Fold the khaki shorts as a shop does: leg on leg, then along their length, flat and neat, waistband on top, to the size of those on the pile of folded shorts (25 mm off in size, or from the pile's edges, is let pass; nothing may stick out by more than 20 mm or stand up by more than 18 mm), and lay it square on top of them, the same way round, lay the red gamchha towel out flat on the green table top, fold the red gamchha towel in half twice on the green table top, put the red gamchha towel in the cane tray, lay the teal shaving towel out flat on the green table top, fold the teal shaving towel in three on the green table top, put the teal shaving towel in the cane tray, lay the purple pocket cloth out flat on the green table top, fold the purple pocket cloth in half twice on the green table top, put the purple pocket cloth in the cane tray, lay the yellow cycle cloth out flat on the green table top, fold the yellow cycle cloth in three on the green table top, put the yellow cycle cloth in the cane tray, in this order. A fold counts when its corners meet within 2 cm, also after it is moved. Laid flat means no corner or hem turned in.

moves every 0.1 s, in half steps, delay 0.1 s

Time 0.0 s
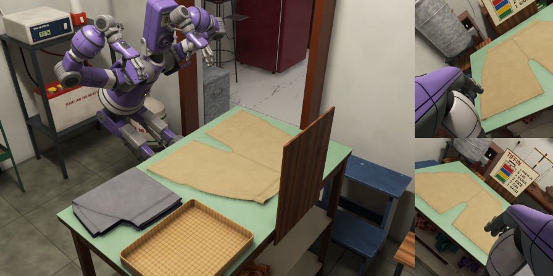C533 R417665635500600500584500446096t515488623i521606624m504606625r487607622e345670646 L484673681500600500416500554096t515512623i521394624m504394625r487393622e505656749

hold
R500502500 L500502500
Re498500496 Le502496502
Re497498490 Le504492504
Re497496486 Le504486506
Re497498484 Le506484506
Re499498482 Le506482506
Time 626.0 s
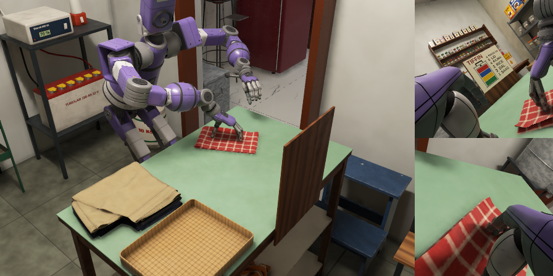C533 R513736621497600500600503501096t515488623i521604625m504607625r488607621e429663584 L544711659515576436483565574049t515485625i521421625m504421625r487421621e522676780

R475506518500478502500 L489502511
R475506518500478502500 L489502511498502498500
R475506518500478504500 L491500511498502498500
R475506516502478504500 L491502511
R477506515502478504500 L490502509498500500500
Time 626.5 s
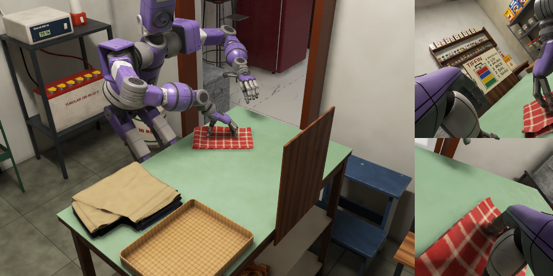C533 R507736625497600499598503520096t515488623i521604625m504606625r488607621e425662583 L541711662515574435484567573049t515485625i521421625m504421625r487421621e519677783

R475506516500478504500 L488502509
R475506518500480504500e498486500 L489502511498502500500
R475506518500480502500 L489502511
R477506515500478502500m501498501 L491502511498502500500
R477506515500478504500 L491502511
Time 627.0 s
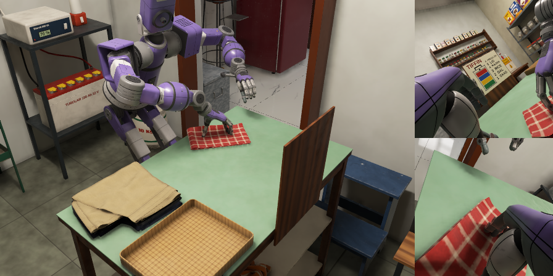C533 R502736629498600498593502537096t515488623i521604625m504605625r488607621e423660582 L538712665514573434485568572049t515485625i521421625m504421625r487421621e516679786

R475506516500478504500 L491502511498500500500
R475506518500478504500m500498501 L491502511
R475506516500478504500 L489500511498502498500
R475506516500478504500 L489500511
R475506518500478504500 L491502511
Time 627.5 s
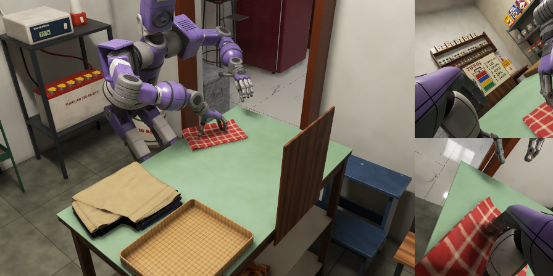C533 R497736633498600498584503553096t515488623i521604625m503607625r488607621e421658582 L535712667514572432486569571049t515485625i521421625m504421625r487421621e512681789

R475506518498476504500m502497501 L491502511498500500500
R475506516498478504500 L491502511
R475506516500478504500 L489502511
R473506516500478504500 L489502511498502500500
R475506516498478502500e500500500 L490502509
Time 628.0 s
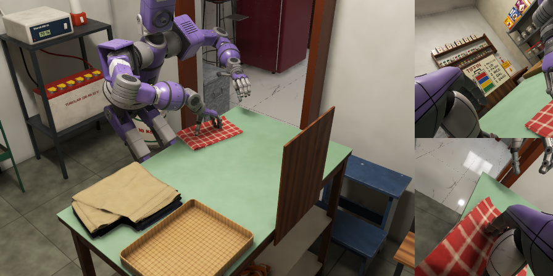C533 R491736637498600498573503568096t515488623i521604625m503606626r488607621e419658582 L533712670514571431486570570049t515485625i521421625m504421625r487421621e508682791

R479506513498482502500m502498501e504496502 L492500508
R485506511500486504500 L494500506
R490506507m503498501
R494506502498496504500
L500500500
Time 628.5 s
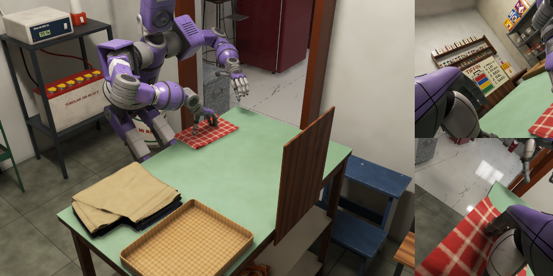C533 R488736639499600497566503575096t515488623i521604625m505606626r488607621e419658582 L532712671514571431486571570049t515485625i521421625m504421625r487421621e506683792

Rm502498500
Rm501498500
hold
hold
hold
hold
hold
hold
Rm500498501
hold
hold
R498506500
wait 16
R498506500498496502500
R500506498498494502500
R500506498498492502500
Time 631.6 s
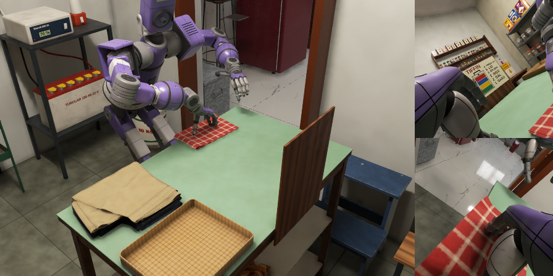C533 R488736639499600497565503576096t515488623i521604625m504606625r488607621e419658582 L531712671514571431486571570049t515485625i521421625m504421625r487421621e506683792

R502506498498488504500m501499501
R502506498498486504500
R500506498500488502500
R500506500498490502500m501500500
R500506500498492504500
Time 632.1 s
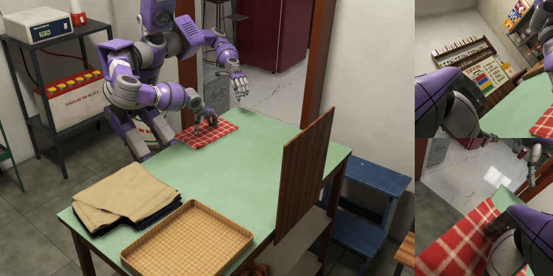C533 R489736638499600498558502582096t515488623i521604625m504605626r488607621e420660582 L532712671514571431486570570049t515485625i521421625m504421625r487421621e506683792

R498506500498494504500m501500500
Rm501501500
hold
hold
hold
Rm502501501
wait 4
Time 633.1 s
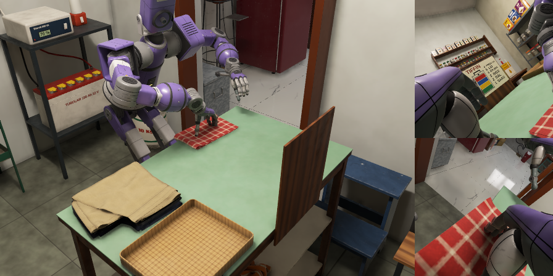C533 R489736638499600497556503583096t515488623i521604625m504606626r488607621e420660582 L531712671514571431486571570049t515485625i521421625m504421625r487421621e506683792

hold
R498504502t500503501i500499500m501500500r500499500
R498496502t500507502i500495501m500495500r500494500
R498484500
R498468500500502500500t500504501r500495500
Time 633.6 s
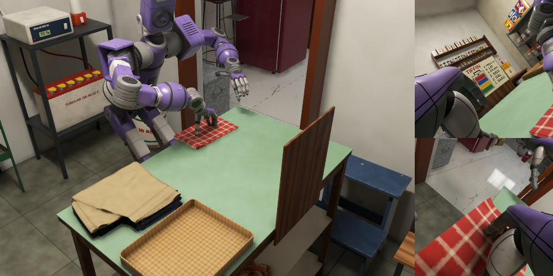C533 R489735638498600497555504583092t515493625i521597627m504603626r488602621e420660582 L532712671514571431486571570049t515485625i521421625m504421625r487421621e506683792

R498460498504506498500t500501500i500505499m500501500r500496500
R496462492508512494500t500508501i500503499m500499500e468484494
R493466486512518491500t500500499i500506499r500499500e453488491
R489470481513522489500t500502501m500499500r500501500
R485478477513522489500t500512501i500497500m500496500
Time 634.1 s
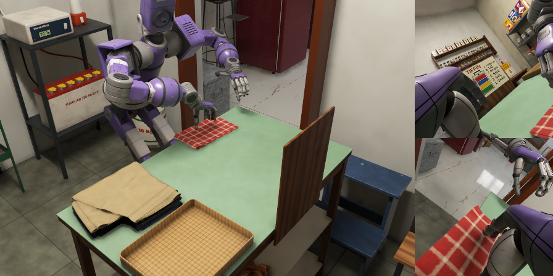C533 R488726636504600504565494576089t515497625i521600626m504601626r488599621e410657580 L532713671514571431486570570049t515485625i521421625m504421625r487421621e506683793

R487482477511518489500t500498500i500499500m500498500
R489492483508512494500t500504500i500498501
R495496490504506498500t500491498i500502499
R498500496
Rt500494499
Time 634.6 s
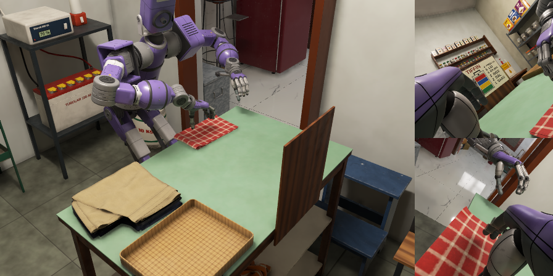C533 R486723632510599509571486569086t515497625i521598626m504599626r488600621e401658579 L532712671514571431486571570049t515485625i521421625m504421625r487421621e506683793

hold
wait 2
B496500500
B484498500
B469496500
B454494500
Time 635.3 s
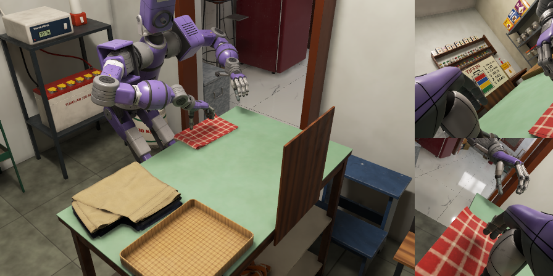C533 R483723634509599510571487569090t515494625i521599625m504599626r488600621e396658583 L529713673513571431486570570049t515485625i521421625m504421625r487421621e501683796

R494496504500500498500 B445493499
B441493499
B445493499
B455494500
B470496500
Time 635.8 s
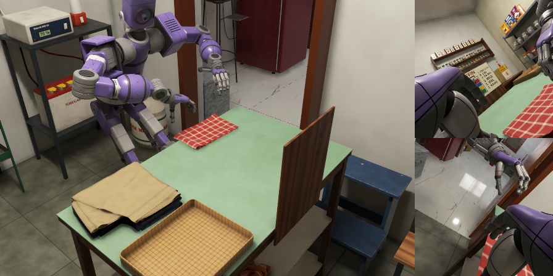C533 R459723651510599509571486569090t515494625i521599625m504599626r488600621e373658598 L505712689514571431487571569049t515485625i521421625m504421625r487421621e478683811

L506504496500500500500 B487499500
L506504496
hold
hold
hold
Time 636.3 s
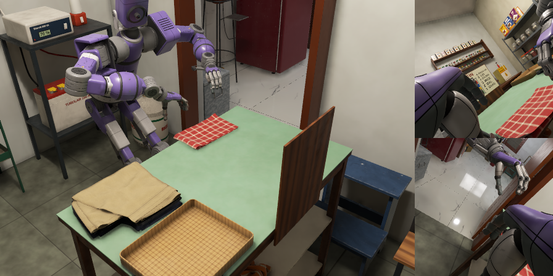C533 R455723653510599510572486568090t515494625i521599625m504599626r488600621e370658600 L501713692514571431487571569049t515485625i521421625m504421625r487421621e476683813

hold
hold
hold
Re498512500
Re490534499
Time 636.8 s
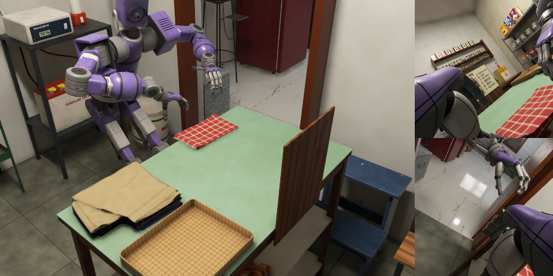C533 R455723653510599510571486569090t515494625i521599625m504599626r488600621e370659600 L501712692514571431487571569049t515485625i521421625m504421625r487421621e475683813

Re486548499
Re486556501
Re492556504
Re490560507
Re492560508
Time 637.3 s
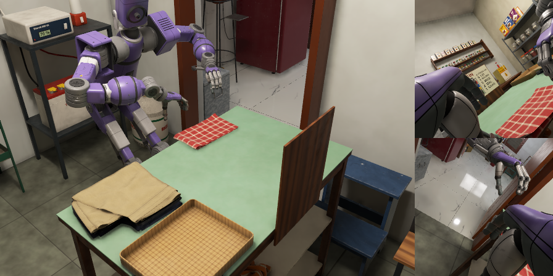C533 R455723653510599509571486569090t515494625i521599625m504599626r488600621e367673601 L501712692514571431487571569049t515485625i521421625m504421625r487421621e475683813

R500500500e497562512
Re497560514
Re499560516
Re501564520
Re503566524
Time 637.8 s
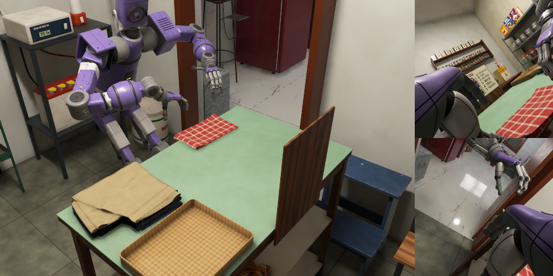C533 R455723653510599510572486568090t515494625i521599625m504599626r488600621e366689604 L501713692514571431487571569049t515485625i521421625m504421625r487421621e475683813

Re506564526
Re508564530
Re512566535
Re516568541
R496502502500500498500t500503500i500496500m500497500r500495500e508562542 L496502502
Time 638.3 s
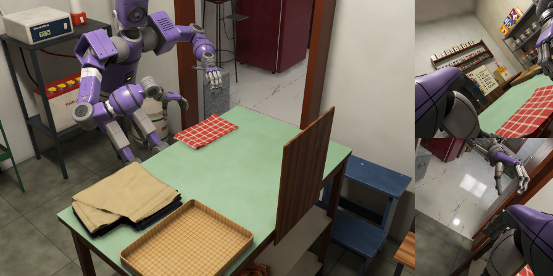C533 R455723653510599510571486569090t515494625i521599625m504599626r488600621e369706613 L501712692514571431487571569049t515485625i521421625m504421625r487421621e475683813

R480504503504500496500t500509500i500491500m500491500r500490500e478538527 L487508511
R460508506508502492500t500511500i500489500m500489500r500487500 L473514522498500500500
R436516510513502485500t500510500i500489500m500489500r500487500 L456524535
R421518513517504481500t500510500i500489500m500488500r500488500 L444528541496500498500
R417518513519504481500t500510500i500495500m500490500r500495500 L442530544
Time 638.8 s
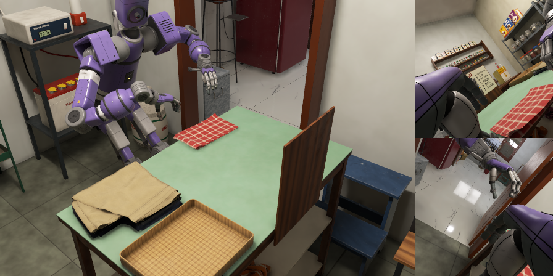C533 R443725655521596518571473565062t515507625i521584626m504585626r488583621e350710619 L493717698514569429487572568049t515485625i521421625m504421625r487421621e463688818

R423518513517502481500t500508500i500496500m500495500r500496500 L444530541496498500500
R427520512517502481500t500502500i500497500m500497500 L448530537
R429520512519504481500t500498500i501500500m500499500e393458549 L448528533498500500500
R434520510519504481500t500507499i500495499m500496499 L452526531498500498500
R440520510519502481500t500502500i500499500m500499500 L456526527496500500500
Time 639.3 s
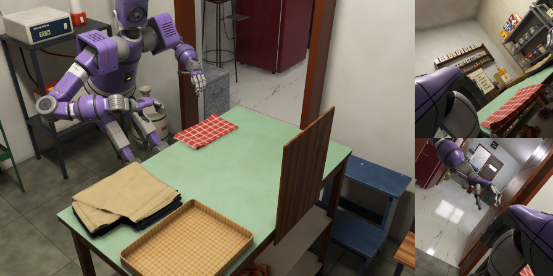C533 R425729659538587531566451557051t515513625i521580625m504578625r488579621e320701631 L479724708516567428487574566049t515485625i521421625m504421625r487421621e438693823

R448520505517502481500t500507499i500495499m500498499 L461524522496500500500
R456518503517504483500t500498500i500501500m500501500 L469522516
R464518500519504481500 L475522510498500500500
R474516500517506481500 L480520503496500500500
R484514497511510485500 L488518499
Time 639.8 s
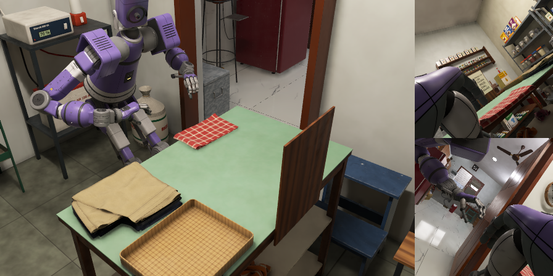C533 R415733660554573542557432546047t515516624i521578625m504578625r488579621e310706651 L471729711516565425487576563049t515485625i521421625m504421625r487421621e423696821

R490514497506518492500 L492516494498500500500
R494512496504522494500e483502553 L493516490498500498500
R494510498502526494500 L491516490496498498500
R494510498502526494500 L489516489
R494510498502526496500 L489516489498498500500
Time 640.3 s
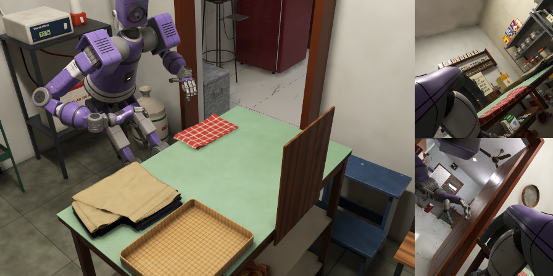C533 R414736659566567533559426532048t515515624i521578625m504578625r488579621e306708667 L469733709518562424487578561049t515485625i521421625m504421625r487421621e419700818

R496510496502526496500 L489514489498500500500
R496510496502526494500 L489512487498500500500
R496510498502526494500 L487512487498500500500
R498510498502526494500 L487512485496498500500e479520483
R500508500502526494500 L487510485e477520481
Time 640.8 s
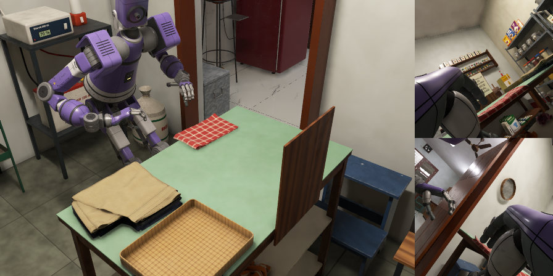C533 R413738658575563517561423516048t515515624i521578625m504578625r488579621e306709684 L466737706518560422486580559049t515485625i521421625m504421625r487421621e416705815

R500508498502526494500 L485510483498500498500e483516485
R500508498502526494500 L485510483498500498500
R502508498502526496500 L485508483
R502506500502528496500e518496561 L485508483496498500500
R504504500502524494500e513494547 L485506485
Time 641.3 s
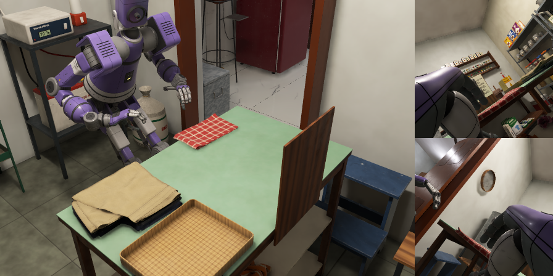C533 R414740656580560499560420501048t515515624i521578625m504578625r488579621e310709701 L462739701519558421486581557049t515485625i521421625m504421625r487421621e412708811

R504504500502520494500e510494531 L487504487
R502504498502514498500 L491502490
hold
R500500500500502500500 L498500498
hold
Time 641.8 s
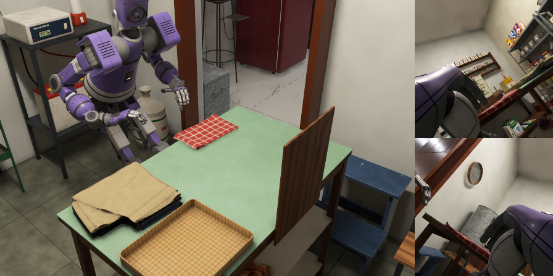C533 R414741656581558491557418493048t515515624i521578625m504578625r488579621e312708706 L460740699520558421486582556049t515485625i521421625m504421625r487421621e411710809

hold
hold
hold
L502500500
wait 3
R514500493 L506500496
R529500486 L515500489
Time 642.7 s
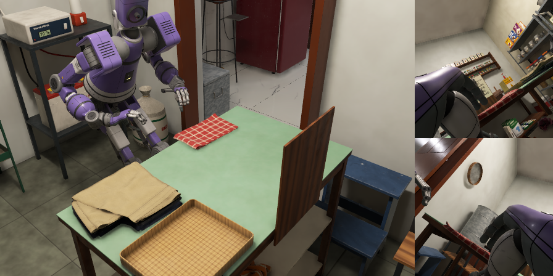C533 R415740656581558491557418494048t515515624i521578625m504578625r488579621e312709706 L461739699520558421486582556049t515485625i521421625m504421625r487421621e411710809

R547500477 L527502482498500500500
R556502473e515542443 L533500478
R562502470e518544433 L535500474
R566500468e524544430 L536500472
R564500468e528540430 L536500474
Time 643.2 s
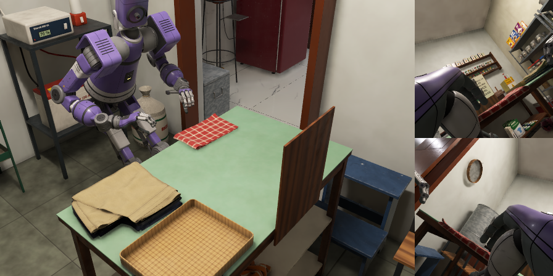C533 R429741648581558491557418494048t515515624i521578625m504578625r488579621e317719691 L469740693520557420486582555049t515485625i521421625m504421625r487421621e422716807

R562500468e532536430 L536500474
R562500468e534532428 L536500474
R564500466e538530426 L538500472
R562500466e540524427 L538502472
R562500466498500498500e542520427 L538500472
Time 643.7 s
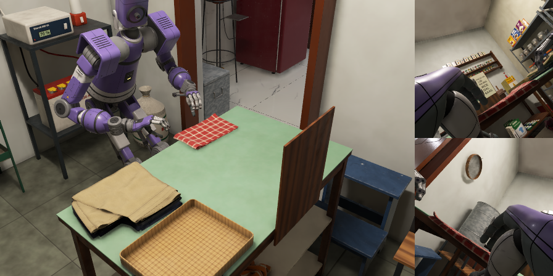C533 R446741640581558491557418493048t515515624i521578625m504578625r488579621e326728672 L478740686519557420486582555049t515485625i521421625m504421625r487421621e435721803

R560500468e544516431 L538500472
R560500468500500500500e546514435 L536500472
R550498473e541508447 L531500476
R537498480e530504462 L523500483
R517500489e515502479 L512500491
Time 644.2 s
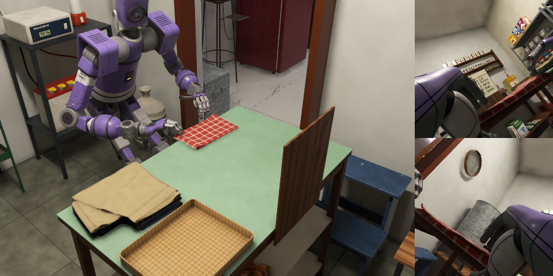C533 R460741632582557491557418494048t515515624i521578625m504578625r488579621e336730658 L487740679520557420486582555049t515485625i521421625m504421625r487421621e445724798

hold
L500500500
hold
Rt500503500i500498500m500498500r500497500
Rt500505500i500495500m500495500r500495500
hold
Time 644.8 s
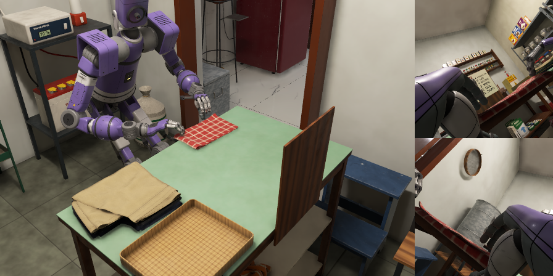C533 R460741632582557491557418494046t515516624i521577625m504577625r488578621e337731657 L487740679520557420486582556049t515485625i521421625m504421625r487421621e446724797

Rt500505500i500496500m500495500r500495500
R502498500t500504500i500496500m500495500r500495500
Rt500504500i500496500
Rt500504500i500496500m500496500r500496500
Rt500504500i500496500m500496500r500496500
